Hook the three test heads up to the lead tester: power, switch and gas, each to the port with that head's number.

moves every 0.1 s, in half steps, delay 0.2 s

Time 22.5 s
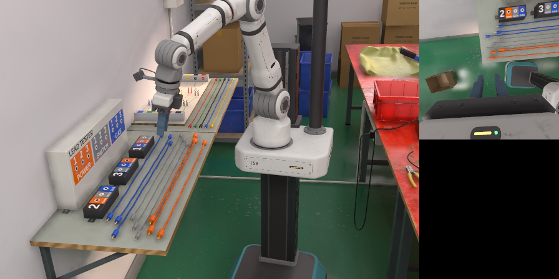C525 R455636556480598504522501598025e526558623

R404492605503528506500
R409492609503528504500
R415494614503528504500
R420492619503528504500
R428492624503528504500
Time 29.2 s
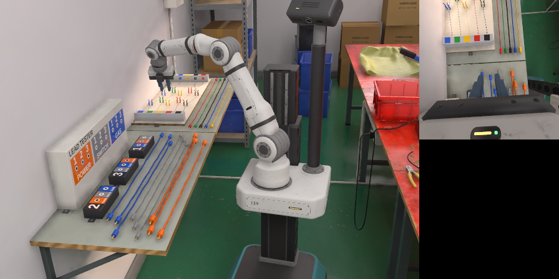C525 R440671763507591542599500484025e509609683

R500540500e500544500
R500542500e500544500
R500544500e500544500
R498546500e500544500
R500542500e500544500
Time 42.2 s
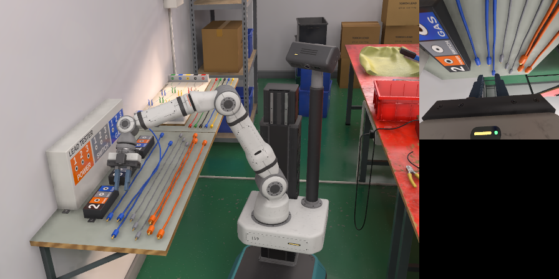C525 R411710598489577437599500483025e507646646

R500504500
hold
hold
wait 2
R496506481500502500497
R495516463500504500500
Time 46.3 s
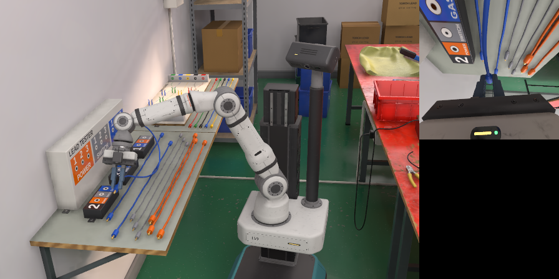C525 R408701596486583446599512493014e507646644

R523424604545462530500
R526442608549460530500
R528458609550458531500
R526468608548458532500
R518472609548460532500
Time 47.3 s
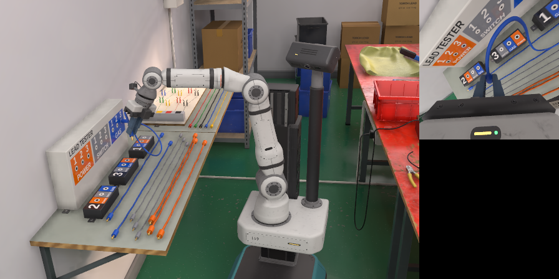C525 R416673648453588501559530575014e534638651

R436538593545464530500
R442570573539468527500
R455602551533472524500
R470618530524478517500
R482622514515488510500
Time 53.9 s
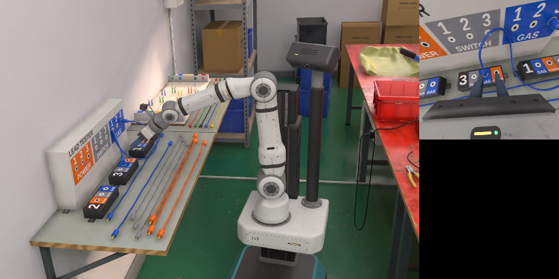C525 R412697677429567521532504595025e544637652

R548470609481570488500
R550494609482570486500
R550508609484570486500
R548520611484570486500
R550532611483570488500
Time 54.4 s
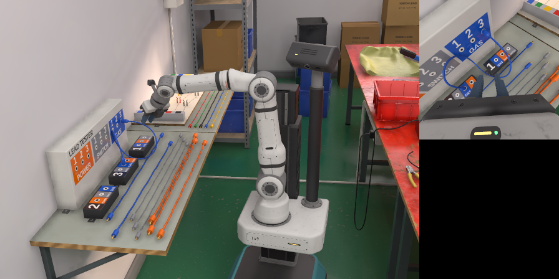C525 R425683701456578544579511561025e541637654

R549550607483570488500
R548572599483566488500
R536594579485556488500
R524608551489542491500
R511602524495528493500
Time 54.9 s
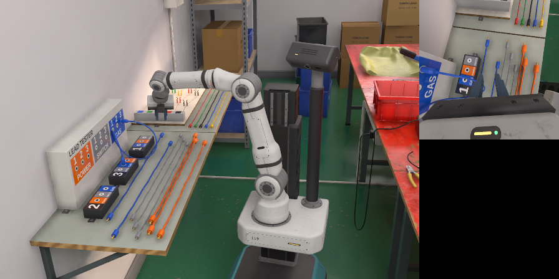C525 R437693727493588546600506504025e526640662

R505580509498514498500
R502550502
R500522500
hold
R500500498
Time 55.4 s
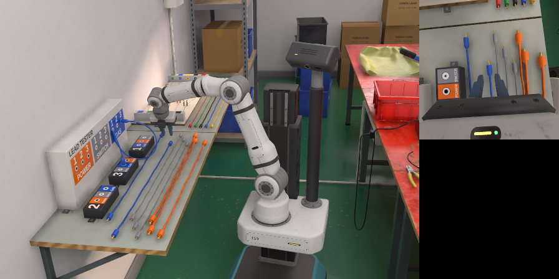C525 R440715735507591541598501481025e517643669

hold
hold
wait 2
R502514514
R503530527500502498500
R504552531
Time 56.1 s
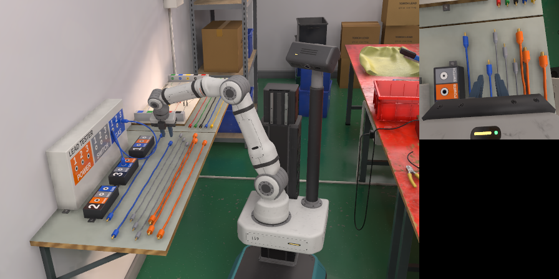C525 R440716735507591541598501482025e517643669

R503562525
R504556515
R501540504
R500520500
hold
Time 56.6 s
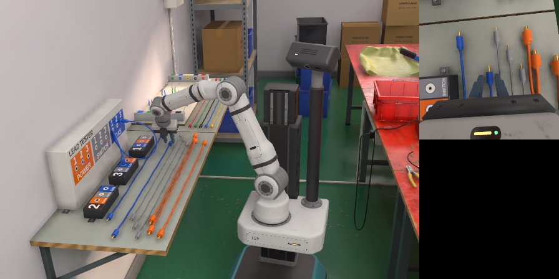C525 R441728741508591541598500481025e513646673

hold
hold
hold
R500506500498500500475
hold
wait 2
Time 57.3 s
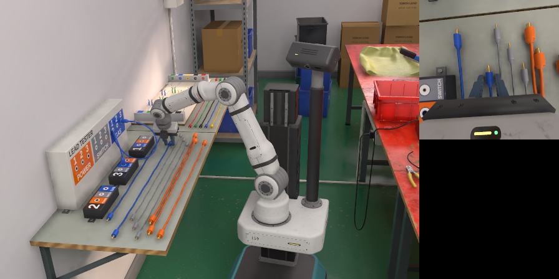C525 R441730741508591542598501481025e513646673

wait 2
R502504500
R502500500500500498500
R502486498
R501464496
R499432492502494500500
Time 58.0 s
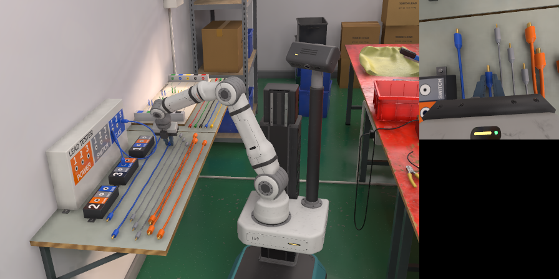C525 R441730741508591541598500481014e513646673

R502404486500482500500
R501386478500466500500
R498378471500448500500
R488388464500436500500
R479404457498430500500
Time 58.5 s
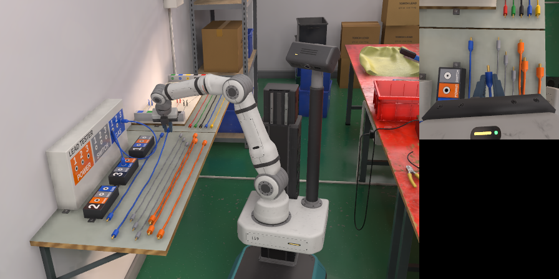C525 R441709737501590543600500498014e520643668

R468426452498430500500
R458444448500430500500
R453458445500430500500
R447472445500428500500
R439478442498428500500
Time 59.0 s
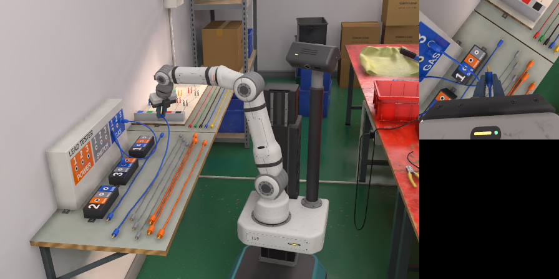C525 R434688725476590535583500555014e530639662

R433482439498430500500
R422488435500432500500
R410498434500436502500
R405518441500450502500
R407542456498472500500
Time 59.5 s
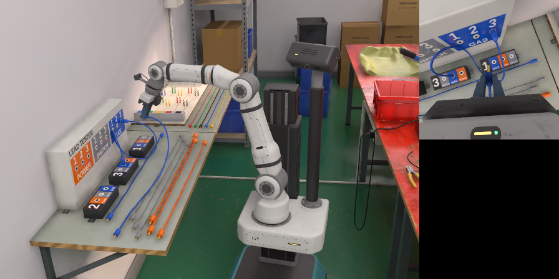C525 R417683710460591515536500593014e526640663

R425552474500490500500
R449550491500498500500
R474532501
R490516503
hold
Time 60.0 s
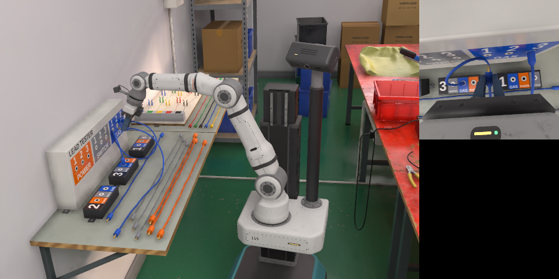C525 R398693702459591508518500598014e510646666

hold
hold
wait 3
R492500503
R481500504500500502500
R477502503
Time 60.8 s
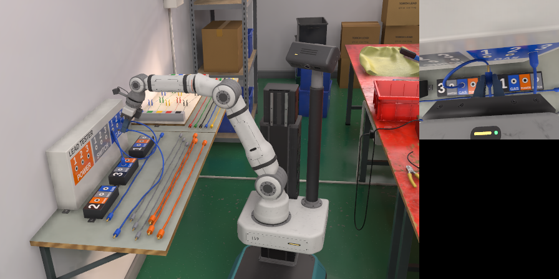C525 R397694702458591508519500598014e509646666

R482500502
R486498502
R487500504
R488500502
R488500502
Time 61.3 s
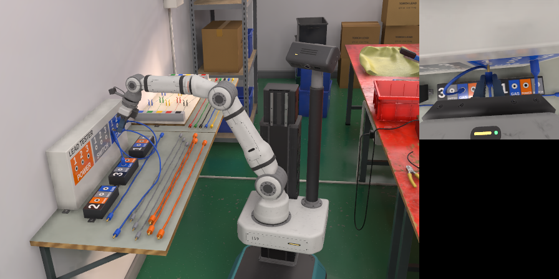C525 R393694703458590507519501598014e505648668

R483500504502500502500
R479500505501500504500
R475500505
R475500505501500504500
R471502506501500506500
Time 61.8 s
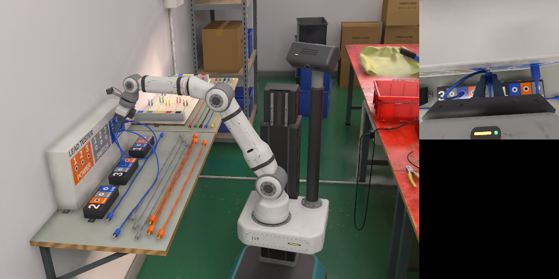C525 R390694703457590507518500598014e502650669

R469502506501500508500
hold
hold
R490500503501500504500
R504500501502500502500
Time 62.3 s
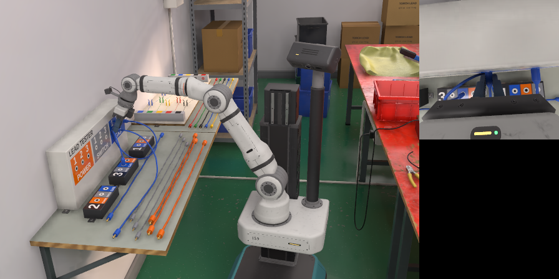C525 R389694704458590507518501598014e500652669

R506500499
R508500499500500500500
hold
hold
R502498500500500500500
hold
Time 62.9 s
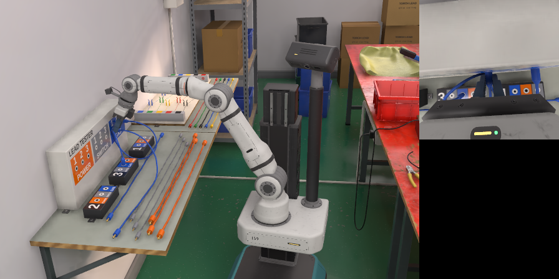C525 R389694704457590508518500598014e501650669

hold
hold
R500500500
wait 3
R500500500500500500511
hold
hold
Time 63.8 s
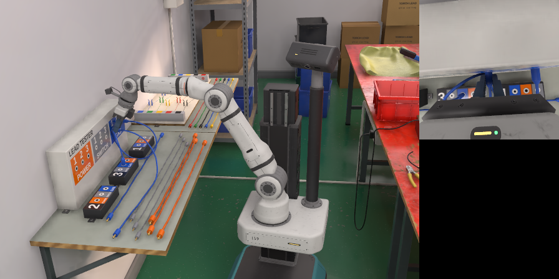C525 R389694704457590508518500598014e501651669

hold
hold
R508486499500500498500
R521466495
R535442478498502498500
R542430453494506497500
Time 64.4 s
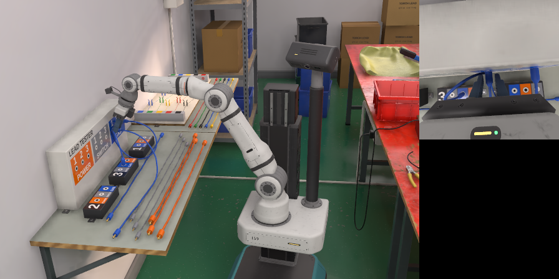C525 R390693704458590508518500598025e501651669

R538442420489514495500
R530472389483524490500
R523496372478532485500
R517506365472536482500
R517508365468540482500
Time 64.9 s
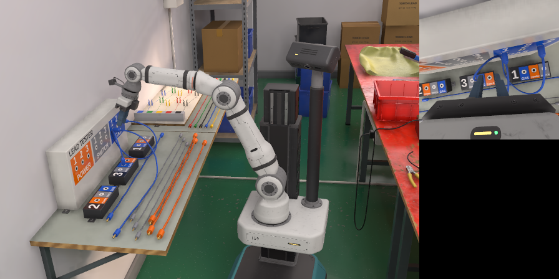C525 R398681689461592505527506596025e508646663

R517510365466544480500
R517510365464548479500
R517508367464550479500
R517508365463550477500
R517508365461552477500
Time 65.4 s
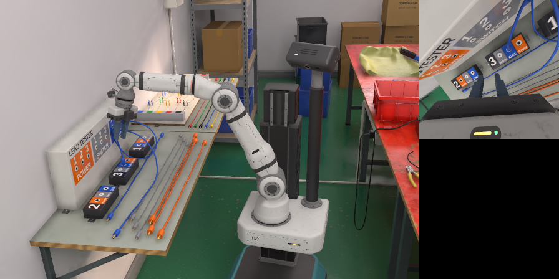C525 R403683651478597489566524572025e507646654

R517510365459552477500
R519510365460552479500
R517514367460550479500
R517516367462550479500
R515524369464548479500
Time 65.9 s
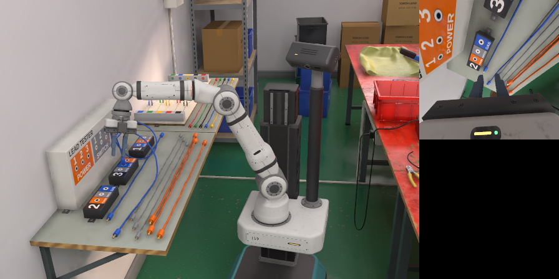C525 R408685617486593465593524526025e507646648

R517530367466544482500
R514546375468540484500
R515562385472538484500
R512582409475532487500
R508596439481524491500
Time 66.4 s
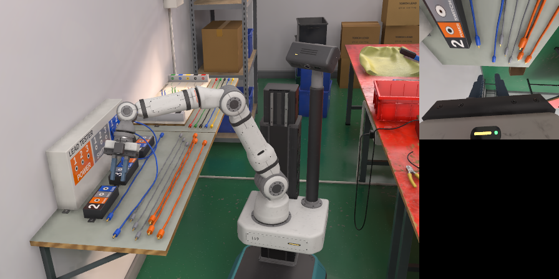C525 R412694584483582445598509483025e511645642

R502590470488514496500
R499572490
R500544500
R500520502500500500500
hold
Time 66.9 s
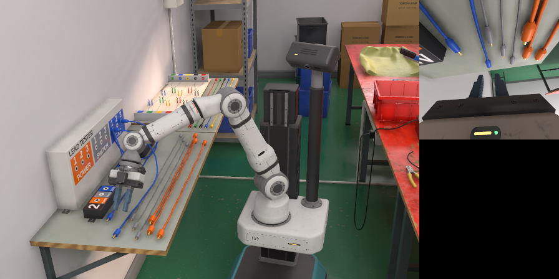C525 R414714573480576439595500469025e511645638

hold
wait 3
R494510483500496500500
R488526464500492500500
R484550454500488498500
R485562458500488498500
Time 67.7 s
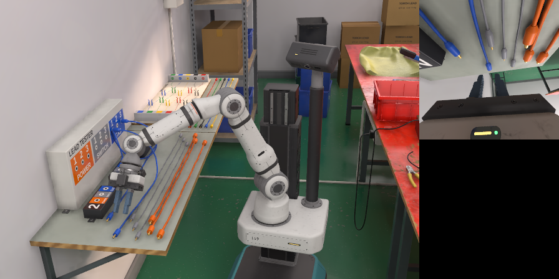C525 R413716572480576438595500469025e509646638

R491558475
R497542490
R502522500
hold
R500506500500500500500
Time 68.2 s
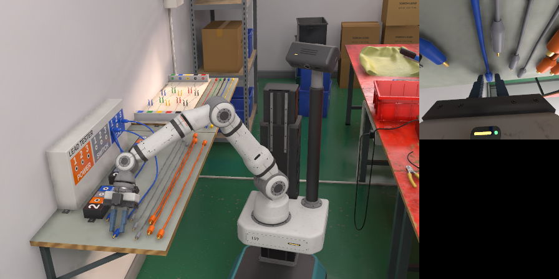C525 R410729564485577437597499476025e500652632

hold
hold
R500506500500500500475
hold
hold
hold
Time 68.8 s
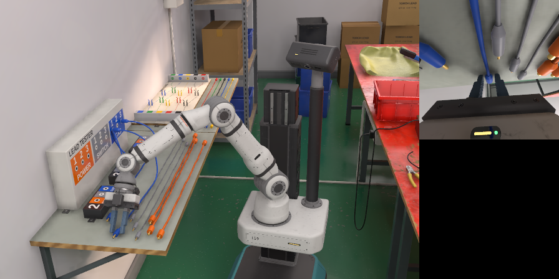C525 R411729564485576437597500476023e500652632

R498504500
R498502500
R498494502
R501476508
R504452519
R506420531504496502500
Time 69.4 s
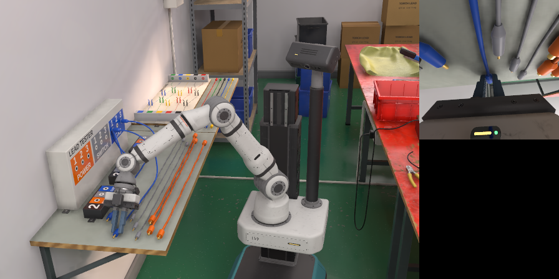C525 R410728564485576437597500476014e500651633

R505396543509492505500
R505382555515488508500
R505380567519484512500
R509390584522480515500
R512404598526478515500
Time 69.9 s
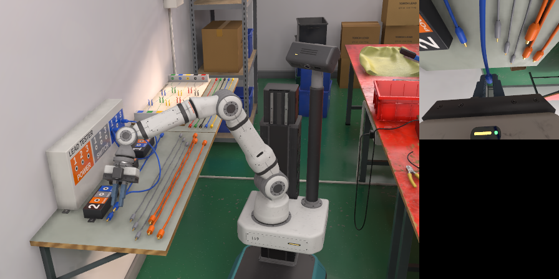C525 R412705574485580442598506483014e507647637

R514426613528476518500
R514444623530474518500
R518462629532472520500
R517472631534472520500
R517478631535470523500
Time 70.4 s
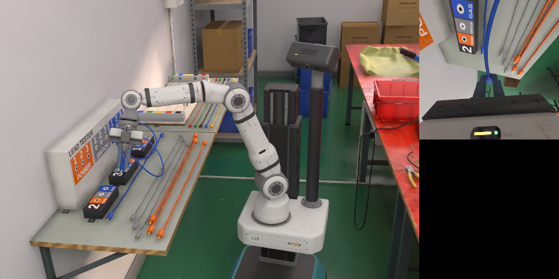C525 R415685602482589458597523506014e515643644

R517478631537470523500
R518480629537468523500
R520480630537468523500
R518480629539468523500
R518480629539468525500
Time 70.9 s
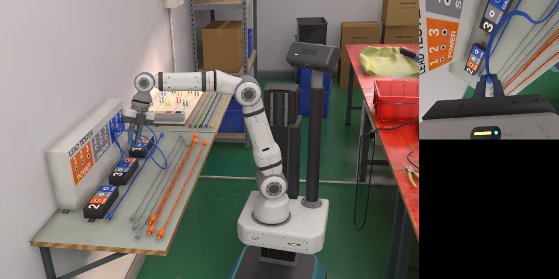C525 R420679635471594480585534540014e527639650

R512482629537468525500
R505484630537468523500
R496490628537470523500
R486494627537470523500
R478496626535472523500
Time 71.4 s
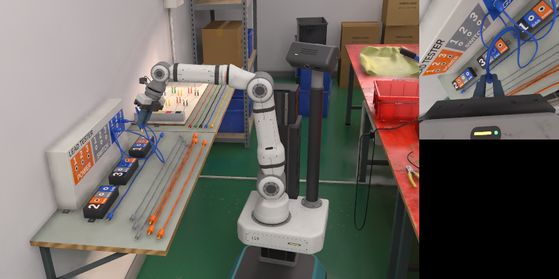C525 R423674667455589500562532572014e539637653

R468500625533472522500
R462506624531474522500
R458512622530476520500
R457528617528478518500
R458548609526478517500
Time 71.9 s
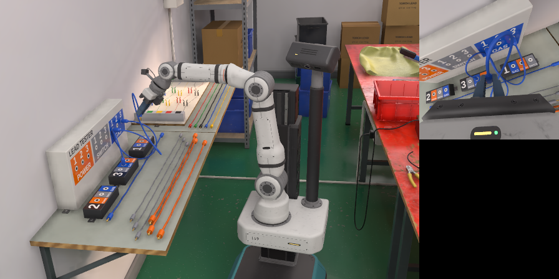C525 R416673699437577511537517591014e539637656

R465580582522480517500
R475606551518484514500
R485620526513490508500
R492616515508496503500
R496592512
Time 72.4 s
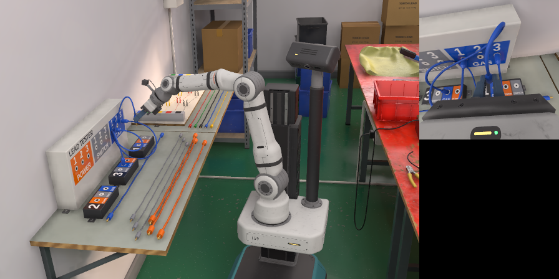C525 R408691720425565513519502598014e530639664

R501564510
R501532508
hold
R500500500
R500500500
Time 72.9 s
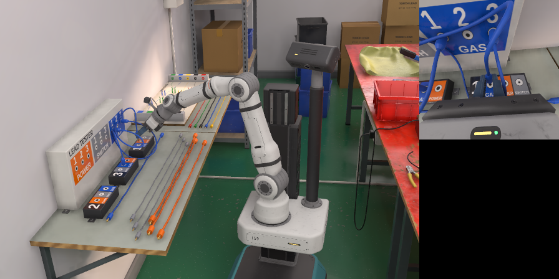C525 R407709723425564514518500598014e525641667

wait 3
R500510500500500502500
R498520500
R498522500
R498518500
R500516500
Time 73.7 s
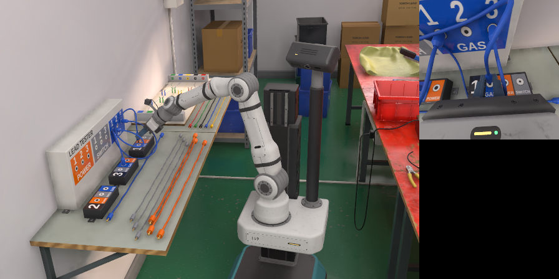C525 R407711723424564514518501598014e525641668

R500514500
R500512500
R500512500
R498520500498500498500
R498530500499500496500
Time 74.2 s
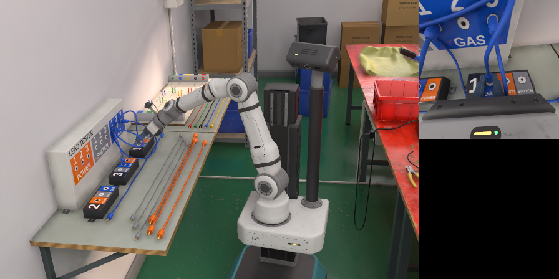C525 R407714723424564514518501598014e524641668

R498538500499500494500
R498540500499500494500
R496548499497500492500
R496554499
hold
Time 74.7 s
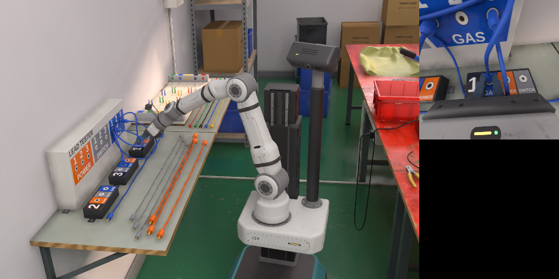C525 R407717723424563514519500598014e523642669

R496542499
R498520500497498494500
R498498500498498498500
R500492500
hold
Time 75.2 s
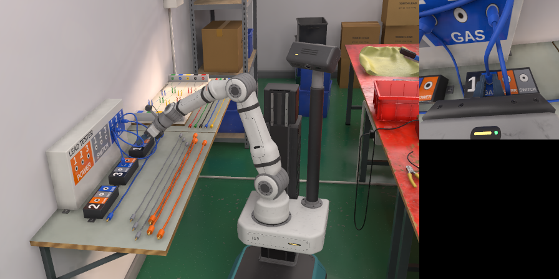C525 R407717723424563514519500598014e522642669

hold
R500498500
hold
hold
hold
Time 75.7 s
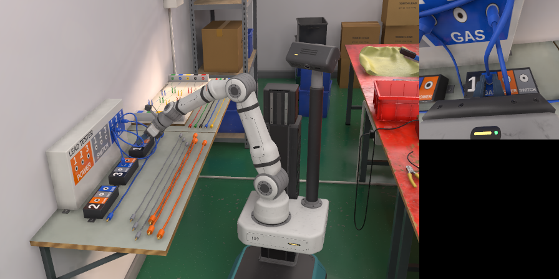C525 R407717723425564513518501598014e523642669

R500500500500500500500
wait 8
R500500500500500500511
hold
hold
hold
hold
hold
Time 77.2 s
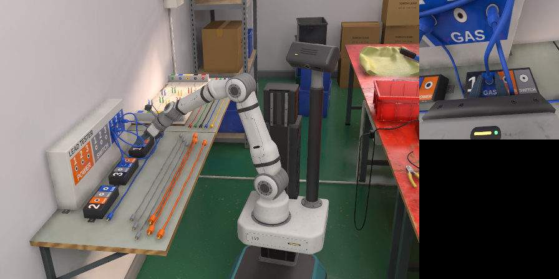C525 R407717723424564513518501598025e523642669

R508490499
R527472495500500502500
R546454504500506502500
R561444526496518498500
R559450544491532493500
R542464550487544490500
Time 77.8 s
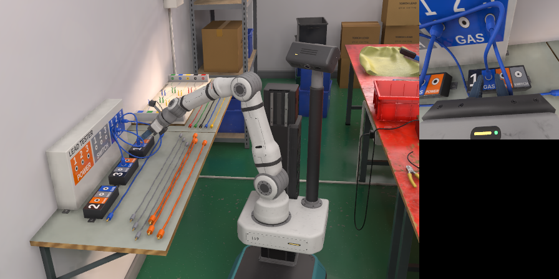C525 R413711723424564515521501598025e528640667

R526478548487552490500
R516484548485556490500
R514486546485558490500
R512490548485560488500
R513490552485564488500
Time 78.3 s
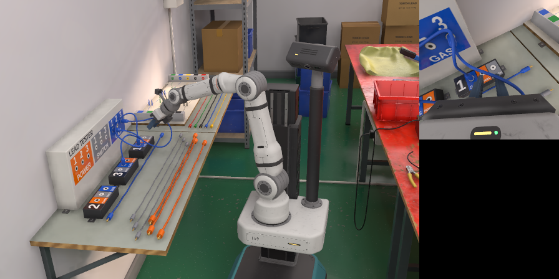C525 R422704735441572535558509581025e532639664

R513490556483570488500
R511494556483572488500
R511500556481570488497
R512508560481570488500
R514524560483566488500
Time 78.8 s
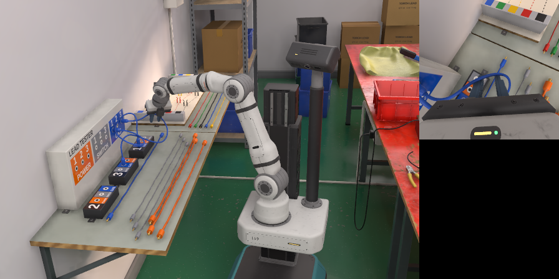C525 R425702748474584549594509534025e520643670

R511550552485560488500
R509564537489546493500
R503564521495524495500
R501544506
R500522498500500500503
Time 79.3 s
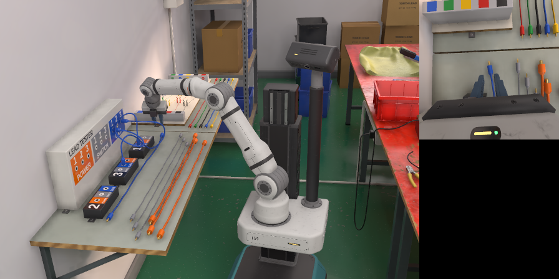C525 R428712761505591542599501484022e502654684

hold
hold
hold
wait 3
R502514512500494500500
R505532525500486500500
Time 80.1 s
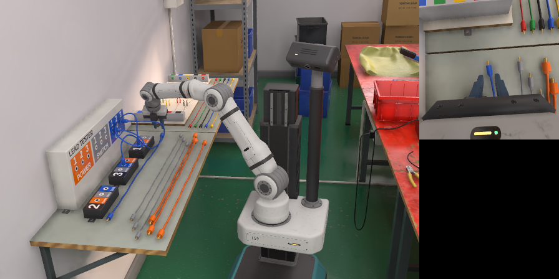C525 R428716761506591541599501483025e501656685

R506552529500484500500
R503560521500486500500
R502554512500490500500
R501540504
R500520500
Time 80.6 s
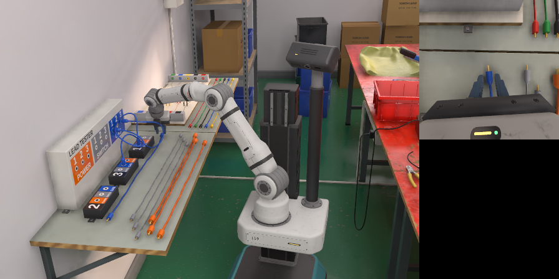C525 R429727766502591542600501494025e501656687

hold
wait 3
R498506500500500500475
hold
hold
R498506500
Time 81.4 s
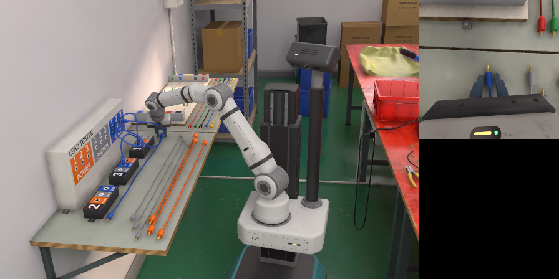C525 R429730767501591542600501495025e501657688

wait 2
R498504500
R498500500
R498486498
R497464496
R499430490500494500500
R500402484500486500500
